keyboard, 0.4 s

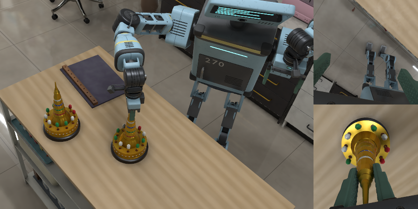R -3 1127 1013, 0 100 0, -16 0 99, 25. L 560 928 1033, 0 100 0, -94 0 34, 110. Base. Camera 1356, 6 72 69, 100 -9 0

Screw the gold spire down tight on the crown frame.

R> e46 x24
